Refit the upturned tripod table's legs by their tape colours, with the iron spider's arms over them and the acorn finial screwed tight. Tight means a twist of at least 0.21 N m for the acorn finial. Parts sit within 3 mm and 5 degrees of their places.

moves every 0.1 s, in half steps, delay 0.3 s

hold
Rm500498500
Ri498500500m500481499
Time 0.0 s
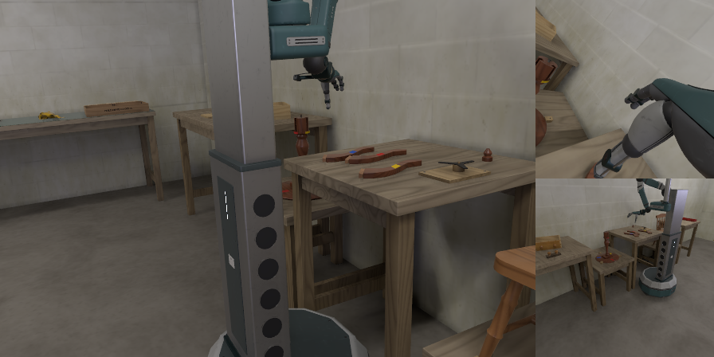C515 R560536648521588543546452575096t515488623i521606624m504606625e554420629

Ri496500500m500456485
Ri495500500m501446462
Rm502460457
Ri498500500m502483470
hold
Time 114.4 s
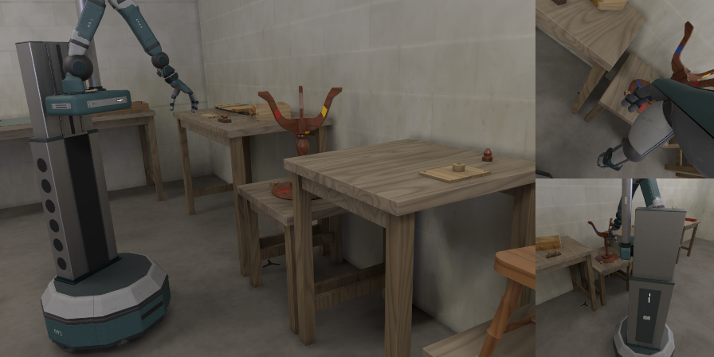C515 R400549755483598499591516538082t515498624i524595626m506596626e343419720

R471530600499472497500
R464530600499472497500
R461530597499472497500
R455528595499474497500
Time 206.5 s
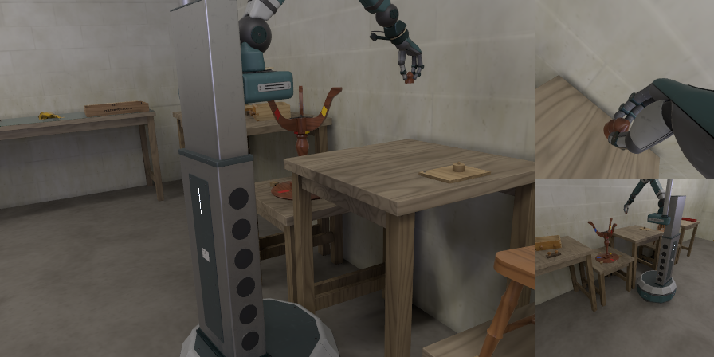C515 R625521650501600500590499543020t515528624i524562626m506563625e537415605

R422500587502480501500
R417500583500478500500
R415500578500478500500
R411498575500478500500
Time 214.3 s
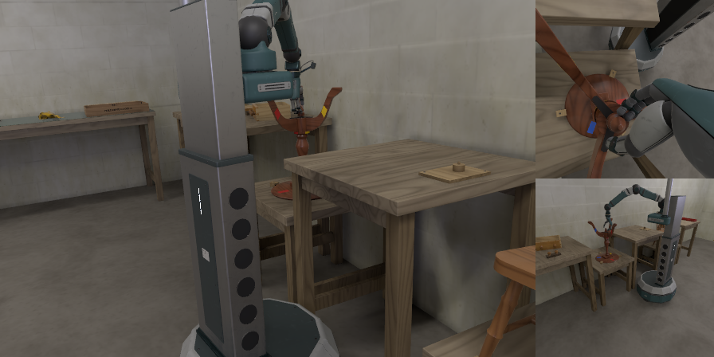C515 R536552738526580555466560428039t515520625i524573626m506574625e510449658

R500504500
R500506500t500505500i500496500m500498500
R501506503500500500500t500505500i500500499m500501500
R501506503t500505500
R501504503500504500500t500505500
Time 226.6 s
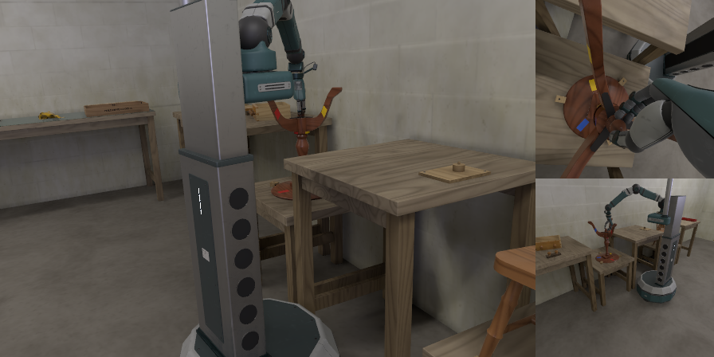C515 R536554738500580560499560420023t516530624i524566625m506570625e512448657

R513500506502394501500
R510500507502392501500i500499500
R510500509500392500500m500499500
R507500511500390500500
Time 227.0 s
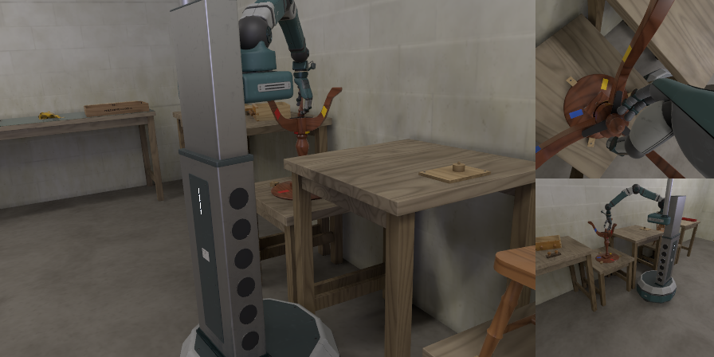C515 R537553738464580548548560436039t515520624i524574625m506574625e515449656

R503502511500388500500
R500500513502386501500
R498500514502386501500
R496500513502384501500
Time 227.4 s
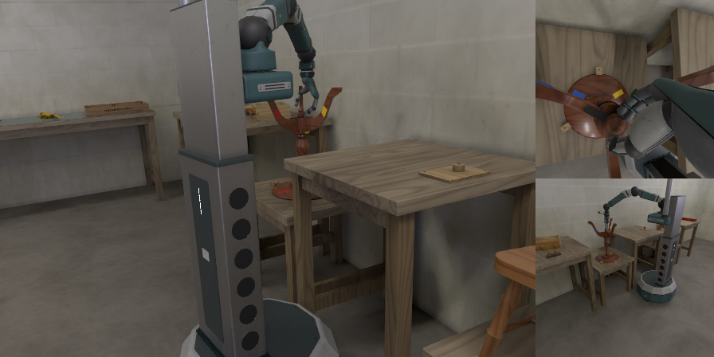C515 R537553739440580507579560490039t515520624i524573625m506573625e518457658

R493500510503382499500
R489500509505382497500
R486500506506382495500
R487500502504380495500
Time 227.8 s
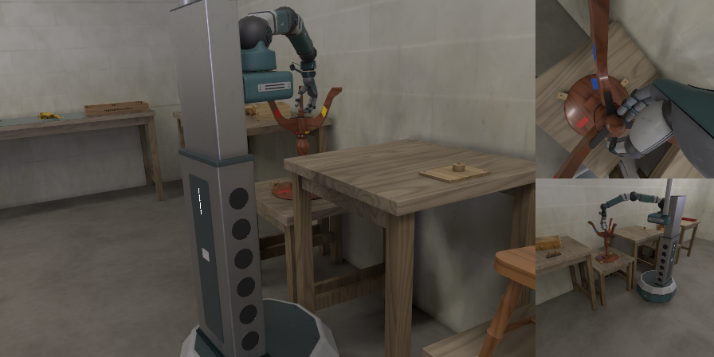C515 R537553740455580460559560554039t515520624i524573625m506573625e518469661

R485500500502380494500
R486500498499380496500
R487498496495380496500
R487500494492380498500
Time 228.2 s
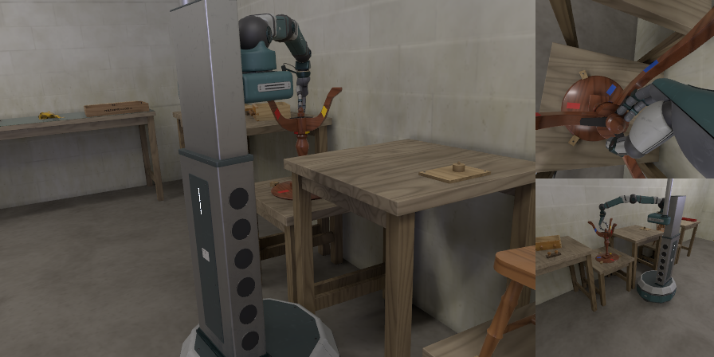C515 R536553740503582443497557582039t515520624i524573625m506573625e515472663

R490500491494380500500
R493498487496380501500
R496498486498382499500
R498498487498384499500
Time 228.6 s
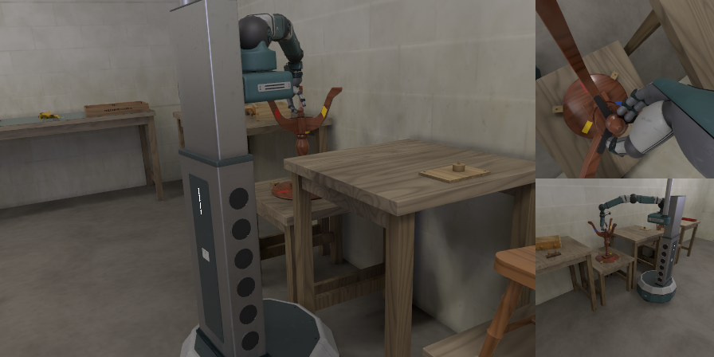C515 R535553739548580465436560549039t515520624i524573625m506573625e511470664

R500500485498386499500
R504500487500388500500
R506498487500388500500
R507498490498392499500
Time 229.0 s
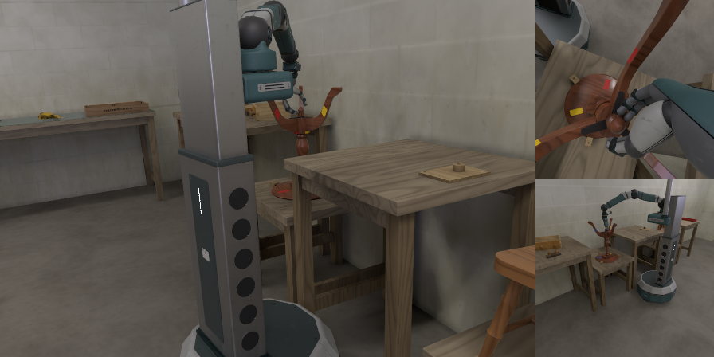C515 R535553739559580513422560483039t515520624i524573625m506573625e508457661

R509500492498410499500
R508500496500434500500
R503500497500464500500
hold
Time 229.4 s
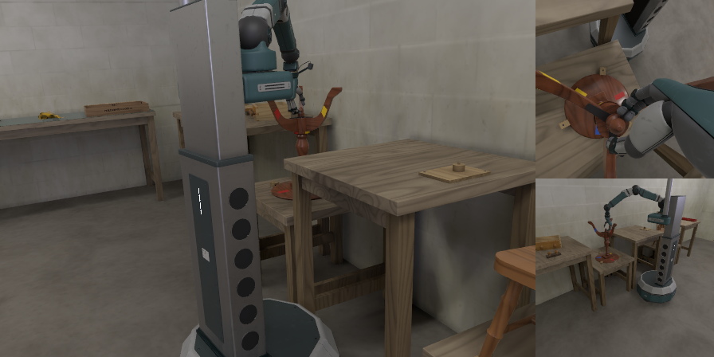C515 R536553738534580550455560434039t515520624i524573625m506573625e510450658

R500500500
R500500500500500500500
R500500500
Rt500504500i500496500m500495500
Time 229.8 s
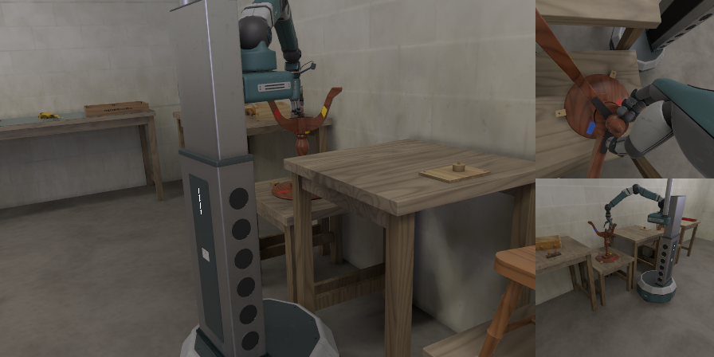C515 R536553738526580554466560428039t515520624i524573625m506573625e510449657

R500502500
R500504500t500504500i500496500m500495500
R500504500t500503500i500496500m500501500
R501504503t500503500i500496500m500501500
R501506503t500503500i500496500
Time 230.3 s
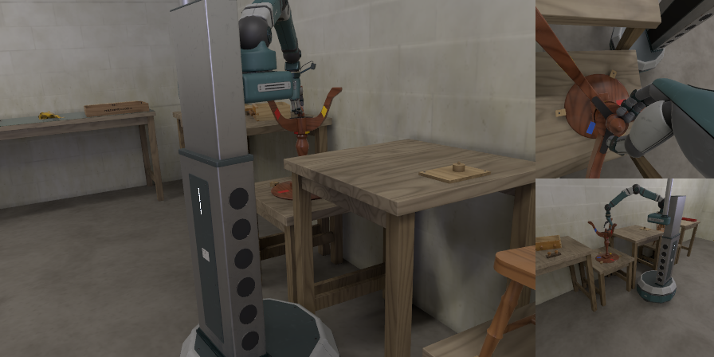C515 R536553738526580554466560428032t515523624i524570625m506569625e510449658

R500504500500504500500t500503500i500501500
R499504502500524500500t500503500
R496502505500550500500t500503500
R493502510500578500500t500501500i500501501m500500501
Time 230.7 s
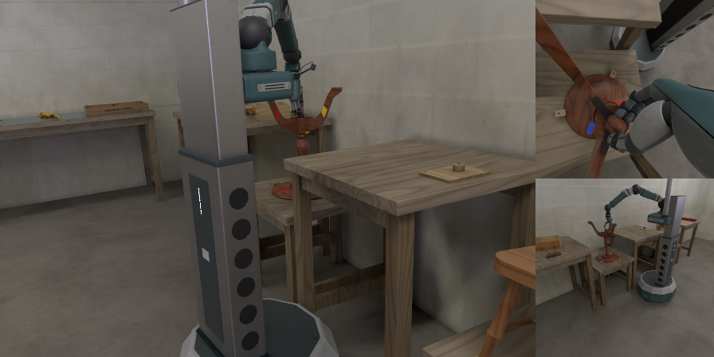C515 R536554738526580554466560428026t515526624i524566625m506569625e510450658

R492504512500600500500t500504499i499498500m500497500
R493504515500610500500
R497504516503612499500
R501502517503616499500
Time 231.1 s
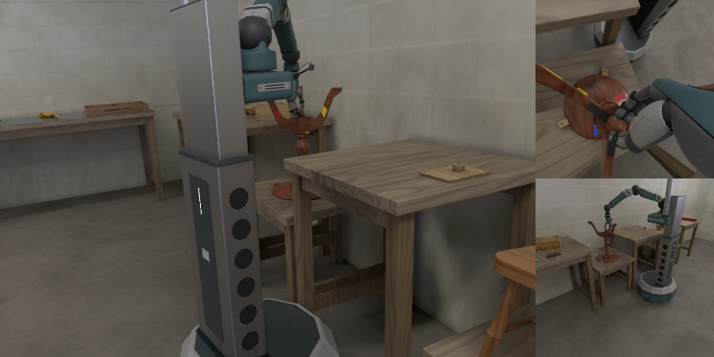C515 R535554738546580538439560448024t516529624i524566625m506569625e509454660

R503502516502616501500
R508504515502618501500
R510504514504620499500
R513502511506622500500t500504499i500498499
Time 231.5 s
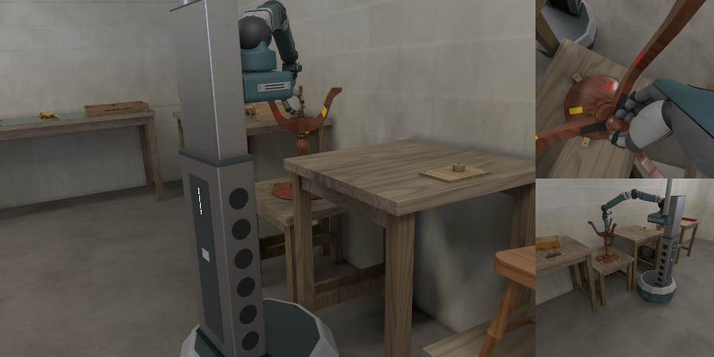C515 R535554739560580492421560510023t516529624i523566625m507569625e509465663

R515502507508622500500i500498500
R516502503508622502500m500497499
R517502499505622504500t501505499
R518502497501622504500t501504499
